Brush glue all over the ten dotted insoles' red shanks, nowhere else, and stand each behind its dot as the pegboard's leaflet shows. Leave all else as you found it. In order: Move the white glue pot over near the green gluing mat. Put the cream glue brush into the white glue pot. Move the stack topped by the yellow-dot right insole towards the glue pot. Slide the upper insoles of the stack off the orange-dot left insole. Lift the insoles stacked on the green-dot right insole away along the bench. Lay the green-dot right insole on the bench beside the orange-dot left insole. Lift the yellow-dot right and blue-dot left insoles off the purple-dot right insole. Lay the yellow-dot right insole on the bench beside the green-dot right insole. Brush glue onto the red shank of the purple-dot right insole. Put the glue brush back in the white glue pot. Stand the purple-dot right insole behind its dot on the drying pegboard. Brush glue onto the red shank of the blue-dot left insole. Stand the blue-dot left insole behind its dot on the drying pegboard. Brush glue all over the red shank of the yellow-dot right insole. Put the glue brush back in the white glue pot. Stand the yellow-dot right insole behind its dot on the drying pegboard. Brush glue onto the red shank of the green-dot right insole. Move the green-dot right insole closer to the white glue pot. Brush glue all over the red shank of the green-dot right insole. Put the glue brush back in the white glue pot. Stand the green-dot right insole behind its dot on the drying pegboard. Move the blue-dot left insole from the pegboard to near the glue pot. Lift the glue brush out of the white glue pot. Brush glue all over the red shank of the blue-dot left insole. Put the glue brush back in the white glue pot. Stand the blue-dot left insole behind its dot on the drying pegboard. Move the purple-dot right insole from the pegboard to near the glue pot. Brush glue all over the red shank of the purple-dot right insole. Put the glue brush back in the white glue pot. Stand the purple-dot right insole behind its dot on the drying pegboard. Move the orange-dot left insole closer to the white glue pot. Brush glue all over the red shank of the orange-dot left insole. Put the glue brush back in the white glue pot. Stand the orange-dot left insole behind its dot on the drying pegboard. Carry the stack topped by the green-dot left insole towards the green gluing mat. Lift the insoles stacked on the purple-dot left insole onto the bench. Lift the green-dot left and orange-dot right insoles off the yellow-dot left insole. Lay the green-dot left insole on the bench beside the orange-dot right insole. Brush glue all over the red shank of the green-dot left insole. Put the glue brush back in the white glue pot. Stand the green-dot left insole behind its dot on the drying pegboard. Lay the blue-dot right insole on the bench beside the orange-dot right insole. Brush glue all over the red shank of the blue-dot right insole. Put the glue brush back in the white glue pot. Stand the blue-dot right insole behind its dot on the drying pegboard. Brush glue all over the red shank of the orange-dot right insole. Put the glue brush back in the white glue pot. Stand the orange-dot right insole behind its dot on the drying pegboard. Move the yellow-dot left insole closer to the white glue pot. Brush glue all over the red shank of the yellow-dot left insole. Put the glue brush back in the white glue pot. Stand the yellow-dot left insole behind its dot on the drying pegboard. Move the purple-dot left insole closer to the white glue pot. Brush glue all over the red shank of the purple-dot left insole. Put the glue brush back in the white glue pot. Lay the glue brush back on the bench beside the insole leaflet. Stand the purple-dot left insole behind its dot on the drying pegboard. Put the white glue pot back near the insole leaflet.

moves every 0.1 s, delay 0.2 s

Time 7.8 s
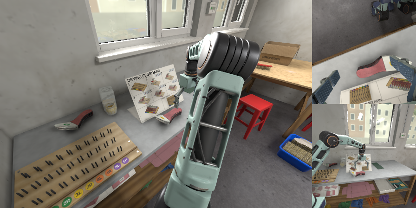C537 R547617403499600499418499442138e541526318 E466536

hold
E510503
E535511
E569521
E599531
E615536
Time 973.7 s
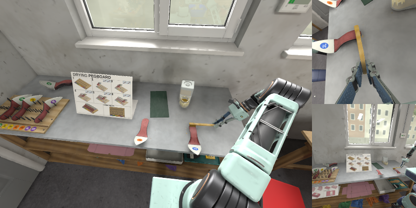C549 R603685362439578488508521597013e602574319 E506549

R501504518
R501504518500500499500
R501503516
R500501502
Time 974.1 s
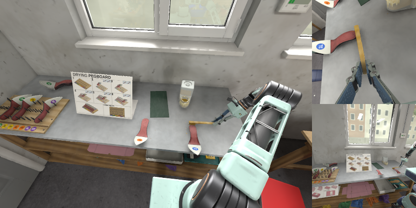C549 R604686369439578487507522597013e601580322 E506549

R500498488
R499496482501500499500
R499495483
R499495483
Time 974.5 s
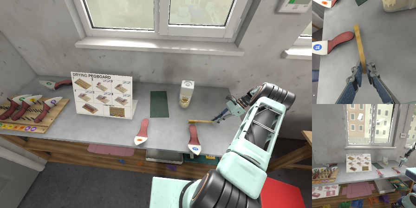C549 R604686370440579487508522597013e600581322 E506549

R499496484499500499500
R500499497
R501503512
R501505518
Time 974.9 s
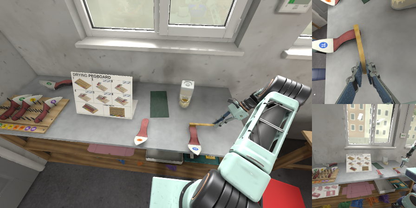C549 R603685363441580488508521597013e601572320 E506549

R500504517
R501503517501500499500
R502503516
R500501503
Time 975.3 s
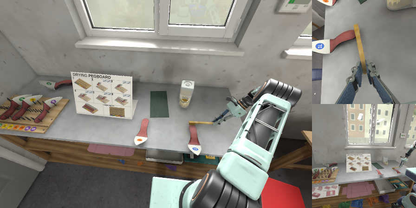C549 R603686369441580486508522597013e600578322 E506549

R499498489500500499500
R499496483
R499495483
R499496484
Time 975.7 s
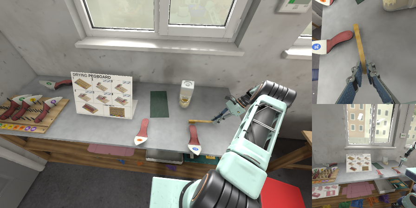C549 R603686370443581487508522597013e599578323 E506549

R499496484501500500500
R499494478510500499500
R498490470520499498500e516449458
R498493464525500498500
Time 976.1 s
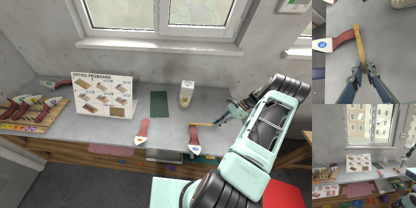C549 R603685363443581488508521598013e600570320 E506549

R498500464525500498500
R498504477517499499500
R499502491
hold
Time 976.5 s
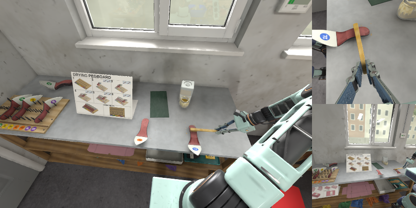C549 R602683349446583516508486599013e609552299 E506549

hold
R504500500494499500500
R505499500488499501500
R490500502490499501500
